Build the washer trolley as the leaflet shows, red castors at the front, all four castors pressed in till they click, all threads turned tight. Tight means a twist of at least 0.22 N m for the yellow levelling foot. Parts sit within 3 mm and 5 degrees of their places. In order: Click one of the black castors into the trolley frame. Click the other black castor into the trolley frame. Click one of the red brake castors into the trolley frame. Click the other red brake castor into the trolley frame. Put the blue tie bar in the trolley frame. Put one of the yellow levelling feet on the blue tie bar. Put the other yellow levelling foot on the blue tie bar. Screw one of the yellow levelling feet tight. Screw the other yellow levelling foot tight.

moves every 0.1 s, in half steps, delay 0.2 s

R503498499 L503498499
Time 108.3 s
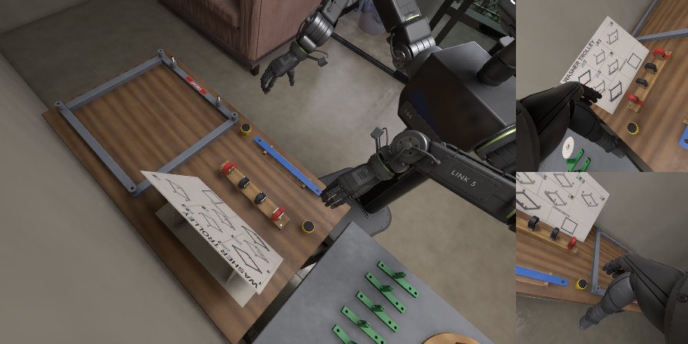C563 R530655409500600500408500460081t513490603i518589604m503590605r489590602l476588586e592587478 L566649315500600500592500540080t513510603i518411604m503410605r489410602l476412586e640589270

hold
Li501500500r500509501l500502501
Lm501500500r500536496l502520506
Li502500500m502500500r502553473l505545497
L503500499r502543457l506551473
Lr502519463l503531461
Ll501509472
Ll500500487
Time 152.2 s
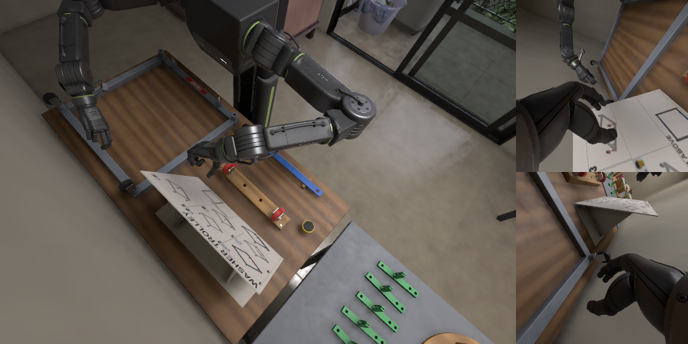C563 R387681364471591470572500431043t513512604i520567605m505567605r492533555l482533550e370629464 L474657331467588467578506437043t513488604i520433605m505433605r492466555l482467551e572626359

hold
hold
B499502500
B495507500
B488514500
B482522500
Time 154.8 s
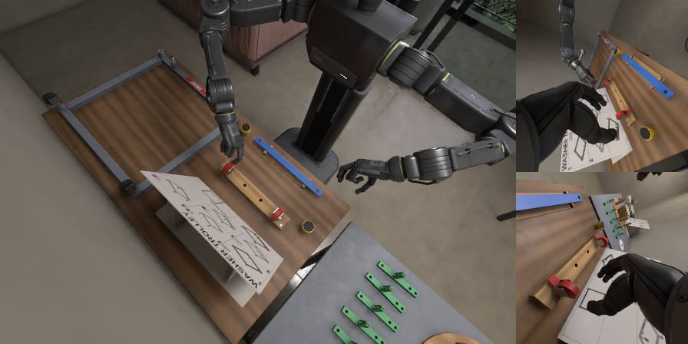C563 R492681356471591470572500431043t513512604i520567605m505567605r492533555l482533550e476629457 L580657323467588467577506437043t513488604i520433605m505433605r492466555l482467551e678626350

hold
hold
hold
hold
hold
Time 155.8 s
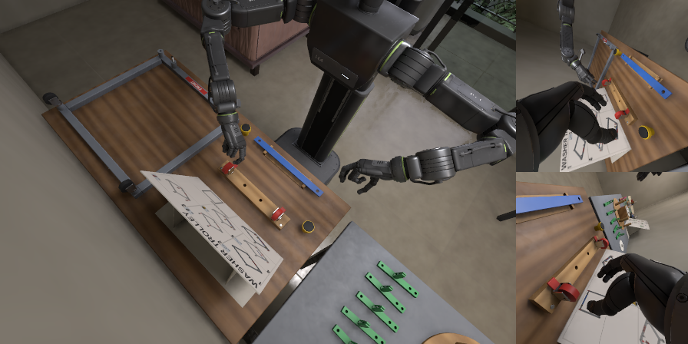C563 R492683356471591470572500431043t513512604i520567605m505567605r492533555l482533550e476630456 L578658323467588467577505437043t513488604i520433605m505433605r492466555l482467551e675623348

R493532503 L360560477499506494500
L356562479499506494500e343462437
L359566481499508494500e339484449
L369570481498506496500e343506462
R501498503 L396582487497506498500e371526475
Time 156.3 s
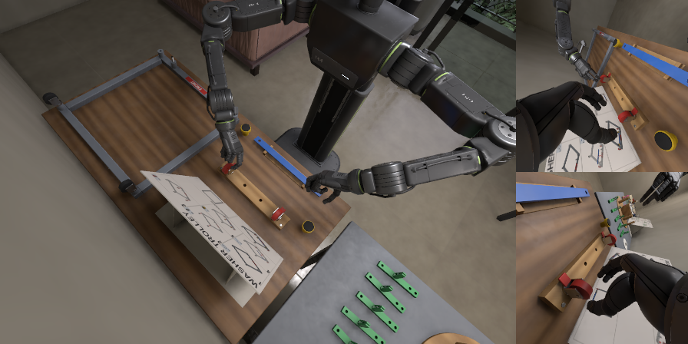C563 R490691356471591470572500431043t513512604i520567605m505567605r492533555l482533550e477634456 L549671317470591470574502433043t513488604i520433605m505433605r492466555l482467551e647614334

L427592490
L462584496497502501500
L484568499
L498540503
hold
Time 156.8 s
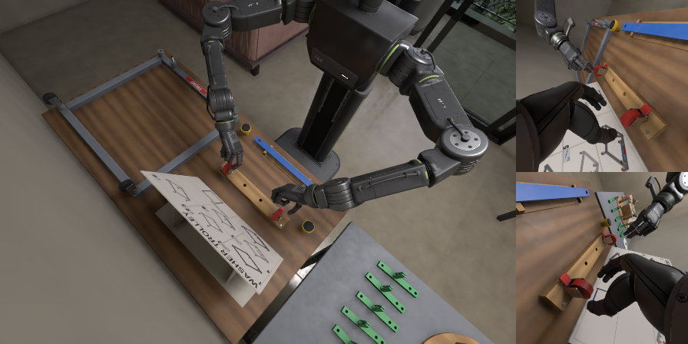C563 R490691356471591470572500431043t513512604i520567605m505567605r492533555l482533550e477634456 L534687315471591470572500430043t513488604i520433605m505433605r492466555l482467551e628620330

L501504503
hold
hold
hold
R502514501 L502514501
R503530502500498500500 L503530502
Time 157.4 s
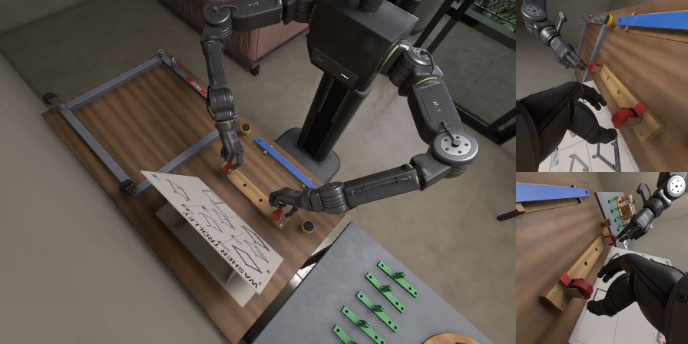C563 R490691356471591470572500431043t513512604i520567605m505567605r492533555l482533550e477634456 L534691315471591469572500431043t513488604i520433605m505433605r492466555l482467551e628622330

R503550502 L503548502
R503560502 L502558501
R502556501e508526491 L502554501
R502544501t500503500i500497500m500497500 L501544503t500497500i500503500m500502500
R502526501t500505500i500495500m500495500 L501526503t500495500i500505500m500504500
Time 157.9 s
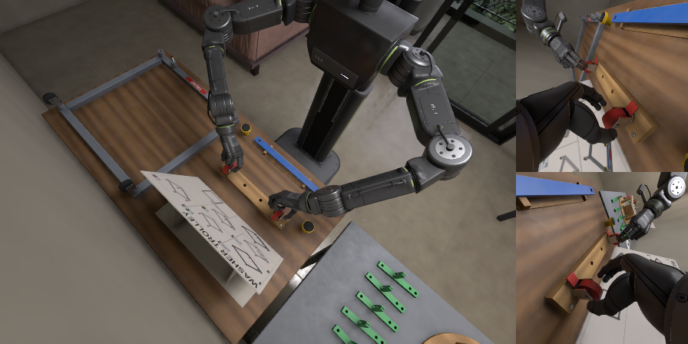C563 R491699356471591470573500431043t513512604i520567605m505567605r492533555l482533550e478639455 L534699314471591469572500431043t513488604i520433605m505433605r492466555l482467551e626628330

Rt500505500i500495500 Li500505500m500504500
R501504503t500504500i500495500m500495500 L501504503t500496500i500505500m500504500
Rt500504500i500496500m500495500 Lt500496500i500505500m500504500
Rt500504500i500495500m500495500 Li500505500m500504500
Rt500504500i500496500m500495500 Lt500497500i500505500m500504500
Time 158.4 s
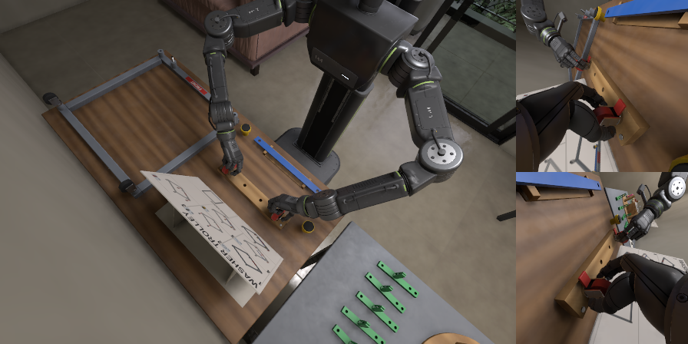C563 R491704356471591469573500431030t513518604i520560605m505560605r492533555l482533550e478640454 L534704315471591469572500431030t513482604i520440605m505438605r492466555l482467551e625630330

Rt500504500i500496500m500495500 Lt500497500i500505500m500504500
Rt500501500i500499500m500499500 Lt500496500i500500499m500504500
Rt500507498i499497499m500497498l500500499 Lt500501500i500500499m500504500
Rt501514496i499494498m500494497r500500498l501500498 Lt500497500i500504500m500501500l500500499
R501492503t501518495i499492498m500492497 L502492501t500490498i499508499m500503499r500500499l500500498e491490499
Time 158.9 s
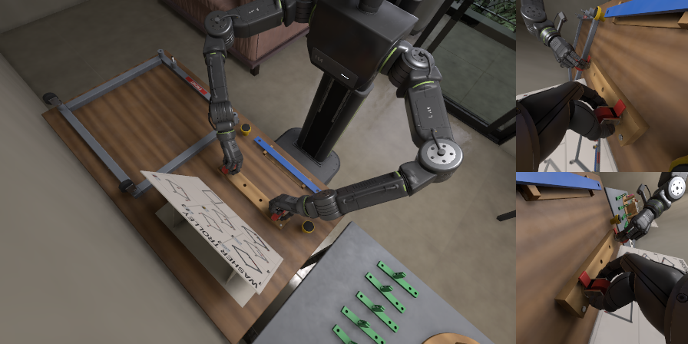C563 R491704356471591469573500431024t513520605i520557605m505557605r492533555l482533550e478640454 L534704315471590469572500431025t513481605i520443605m505443605r492466555l482467551e625630330

R502480504i499492498r500500497l501501498 L502480501t501483496i499510498m500506498r500500497l501500498e494486498
R502458504i499491498m499491497l501500498 L502462501t501482495i499510497m500507497l501500498
R503434502r500500498l500500498 L502438504t502481495i498512497m500509497r500500498l501499498
R502408504r500500498l500500498 L502416504r500500498l501500498
R500386507e490444512 L501394506r500500498l500500498e513444502
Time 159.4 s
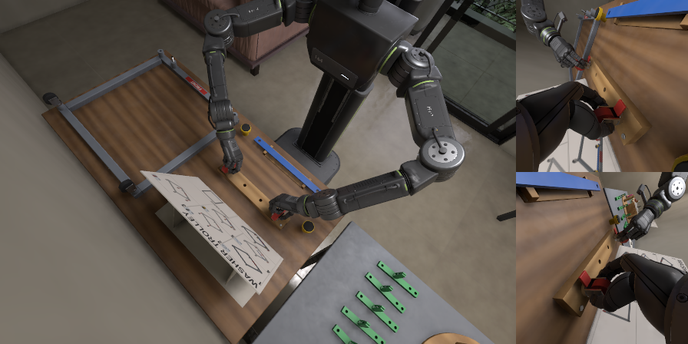C563 R491699356471591469573500431022t513522604i520556605m505556605r492533552l483533547e477638455 L534699314470590469572500431022t513479605i520444606m506444605r492466553l482467548e626627330

R490388522r500500498l500500498e486444529 L505390518501498498500t502481494m499508497r500500498l500500498e521438504
R476408547e483456551 L511402538e524438507
R458440578500502500500e482474579 L520430568501496498500r500500498l500500498e532444509
R443468604r499501499l500501499e482490603 L527460597500496500500e539460509
R435488620e487500618 L532482612500496500500e541480508
